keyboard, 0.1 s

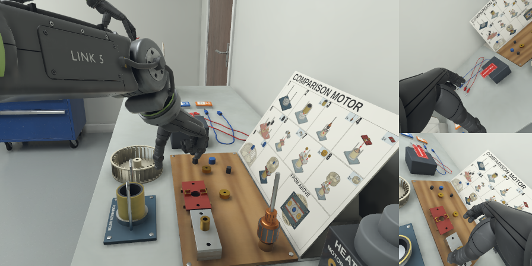R -30 247 453, -8 99 9, 77 1 63, 68, tips 13 -1 104, 20 80 106, 5 80 105, -9 34 55, -18 33 50. L -262 97 952, 0 100 0, -99 0 -16, 81, tips 13 10 103, 18 -89 104, 3 -90 105, -11 -90 102, -24 -88 86. Base. Camera 1266, 1 40 92, 100 -4 0

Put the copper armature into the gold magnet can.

R> d19 r10 s6 i1 j1 x1
